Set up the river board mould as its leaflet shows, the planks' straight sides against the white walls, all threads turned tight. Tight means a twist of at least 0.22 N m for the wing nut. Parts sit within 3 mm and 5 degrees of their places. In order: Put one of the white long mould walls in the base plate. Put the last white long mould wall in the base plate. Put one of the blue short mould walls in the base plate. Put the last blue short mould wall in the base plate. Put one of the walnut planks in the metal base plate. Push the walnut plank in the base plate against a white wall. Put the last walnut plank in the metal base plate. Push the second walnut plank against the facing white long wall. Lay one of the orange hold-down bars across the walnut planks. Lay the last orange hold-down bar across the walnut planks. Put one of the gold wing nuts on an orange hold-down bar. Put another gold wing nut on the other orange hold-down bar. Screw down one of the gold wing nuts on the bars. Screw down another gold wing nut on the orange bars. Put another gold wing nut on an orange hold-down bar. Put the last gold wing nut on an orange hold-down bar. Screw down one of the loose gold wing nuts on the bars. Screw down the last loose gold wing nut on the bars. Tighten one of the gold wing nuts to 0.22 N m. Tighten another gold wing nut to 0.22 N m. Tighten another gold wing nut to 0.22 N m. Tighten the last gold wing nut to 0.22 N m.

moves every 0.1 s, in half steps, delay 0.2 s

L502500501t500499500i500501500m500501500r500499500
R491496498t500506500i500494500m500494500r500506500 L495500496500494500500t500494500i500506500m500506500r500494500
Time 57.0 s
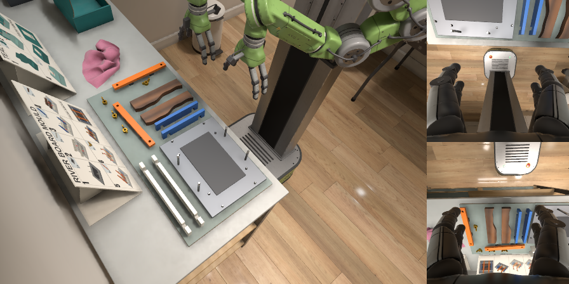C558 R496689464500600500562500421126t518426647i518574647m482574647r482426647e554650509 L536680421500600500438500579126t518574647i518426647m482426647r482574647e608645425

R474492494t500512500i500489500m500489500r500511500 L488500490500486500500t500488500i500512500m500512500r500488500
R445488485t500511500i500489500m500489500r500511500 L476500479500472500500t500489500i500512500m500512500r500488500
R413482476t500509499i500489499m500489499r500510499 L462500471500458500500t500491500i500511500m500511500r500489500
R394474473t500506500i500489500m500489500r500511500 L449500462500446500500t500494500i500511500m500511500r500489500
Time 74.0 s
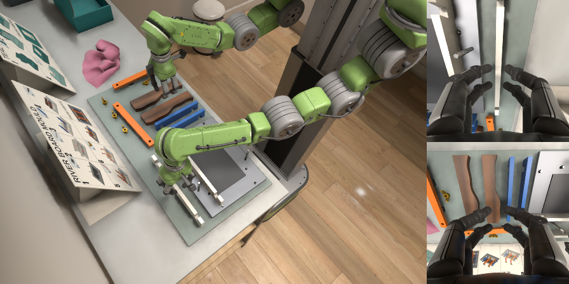C558 R470703426500600500562500421020t518482647i518518646m482518646r482482646e534666461 L485724346500600500421500439020t518518646i518482646m482482647r482518647e557666373

hold
hold
L502510501
L502522501
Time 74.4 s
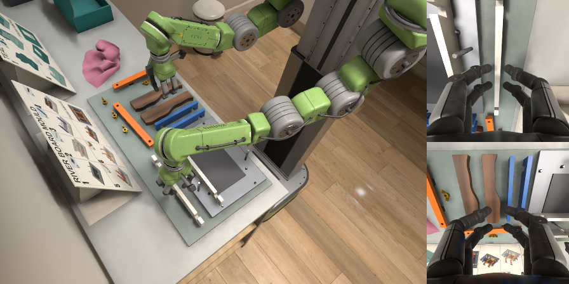C558 R469704425500600500562500421020t518482647i518518646m482518646r482482646e533666461 L484724346500600500421500439020t518518646i518482646m482482647r482518647e557666373

L503530500
L503528500498500499500t500498500i500502500m500503500r500497500
L503518500t500496500i500504500m500505500r500494500
Lt500496500i500504500m500505500
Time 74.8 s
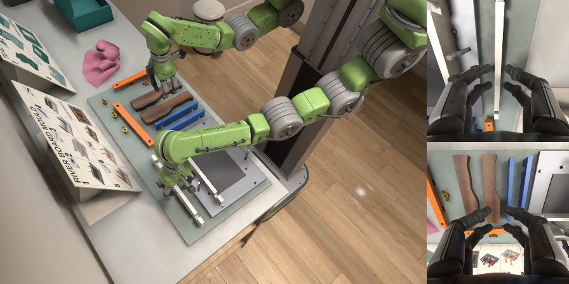C558 R470703425500600500562500421020t518482647i518518646m482518646r482482646e533666461 L484728346500600500421500439020t518518646i518482646m482482647r482518647e557667373

Lt500496500i500504500m500505500r500494500
Lt500496500i500504500m500506500r500494500
Lt500496500i500504500m500501499r500499499
Lt500501500i500502500
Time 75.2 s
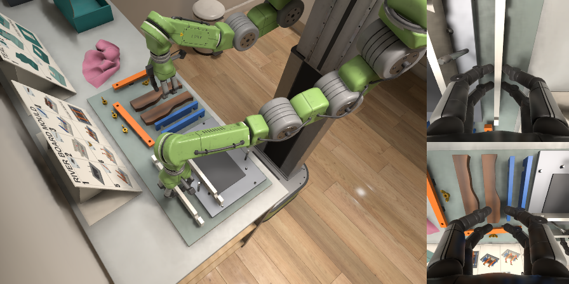C558 R470703425500600500562500421020t518482647i518518646m482518646r482482646e533666461 L484731346500600500421500439012t518514646i518486646m482487647r482513647e557668373

Lt500492496i500512495m500515493r500484493
Lt500483491i500525487m500528486r500472486
Lt500476487i500533480m500536479r500464478
hold
hold
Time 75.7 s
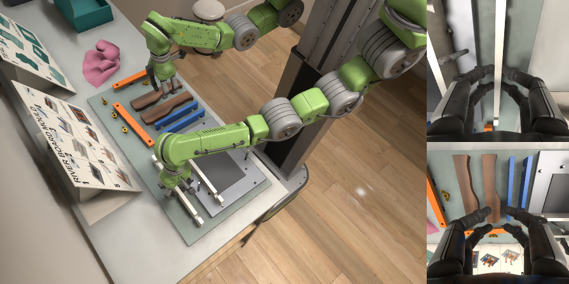C558 R470703425500600500562500421020t518482647i518518646m482518646r482482646e533666461 L484731346500600500421500439006t518511646i518489646m482489646r482511646e557668373

hold
hold
Lm500534480
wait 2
L503484500
L504466501
L512442510
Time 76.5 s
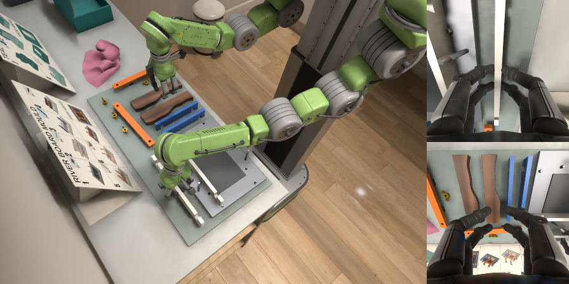C558 R470703425500600500562500421020t518482647i518518646m482518646r482482646e533666461 L484731346500600500421500439006t518511646i518489646m482489646r482511646e557668373

L523426519
L535410530
R504500501 L548408539
R510510498 L565438556501500498500
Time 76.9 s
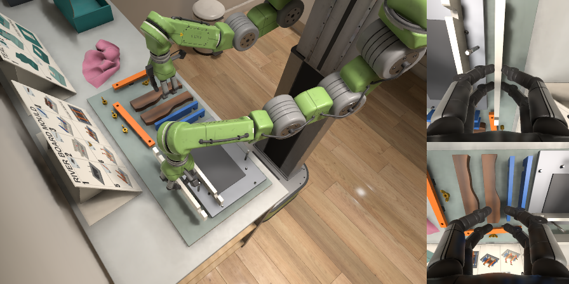C558 R469704425500600500562500421020t518482647i518518646m482518646r482482646e533666461 L487718348500600499421499439005t518511646i518489646m482489646r482511646e559666374

R515524495 L584480571
R525544492 L591516578
R532560490e526534509 L591532578
R536568489 L590540577
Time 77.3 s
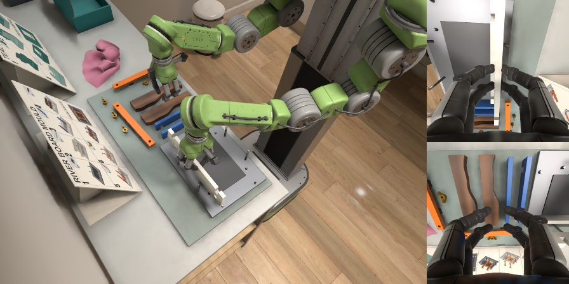C558 R471707425500600500562500421020t518482647i518518646m482518646r482482646e534668461 L501708361499600499421499439005t518511646i518489646m482489646r482511646e571666381

R536566489500502500500 L588542575
R529552491 L584540571
R519534493 L573536562501502498500
R508516497 L552530544
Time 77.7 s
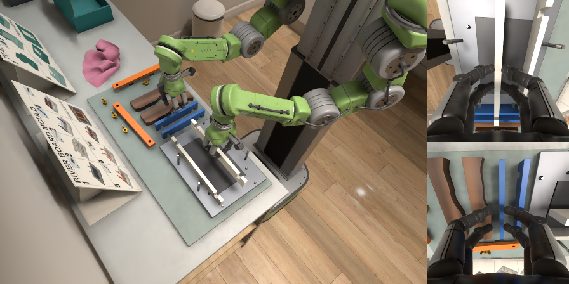C558 R478719423500600501561500421020t518482647i518518646m482518646r482482646e540676463 L517715374499600499421499439005t518511646i518489646m482489646r482511646e590675389

L530524526
R502500501 L514516512
L505506504
L503500503501500498500
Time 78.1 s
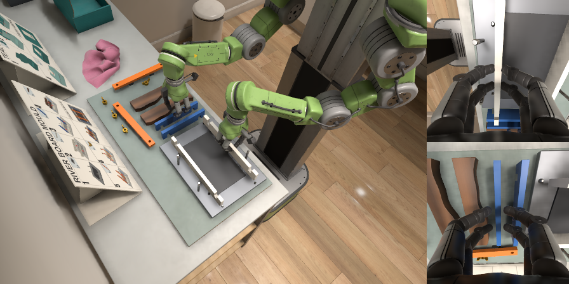C558 R480724422500600501561500421020t518482647i518518646m482518646r482482646e541679464 L528722384499600500420499439005t518511646i518489646m482489646r482511646e602680392

hold
hold
L503500500
hold
hold
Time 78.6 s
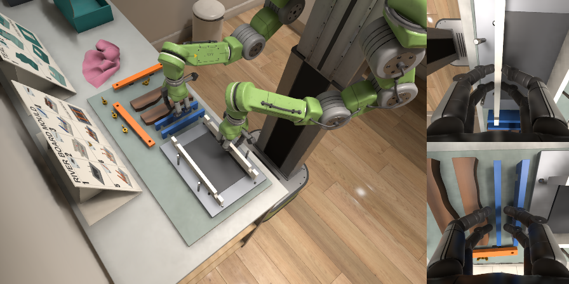C558 R480724422500600500561500421020t518482647i518518646m482518646r482482646e542679464 L529723385500600500420500439005t518511646i518489646m482489646r482511646e603680392

Li500532480r500466480
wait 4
L500498500
hold
hold
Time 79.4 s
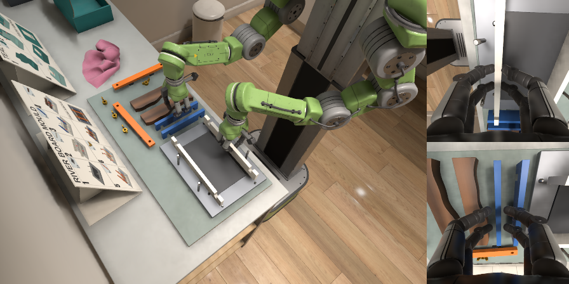C558 R480724422500600500561500421020t518482647i518518646m482518646r482482646e542679464 L529723385500600500420500439005t518511646i518489646m482489646r482511646e603680392

hold
L502500501
L503502500
L503504500
L503508500
L502510501
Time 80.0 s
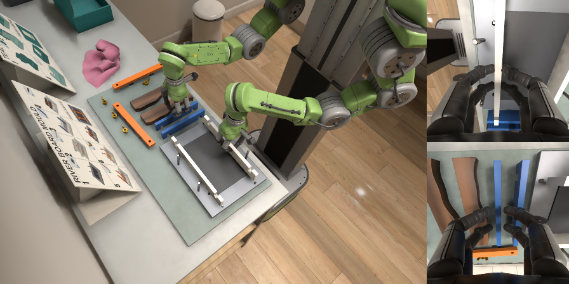C558 R480724422500600500561500421020t518482647i518518646m482518646r482482646e542679464 L528723384500600500420500440005t518511646i518489646m482489646r482511646e602680392

L502510501
L502510501
L502510501
L502508501
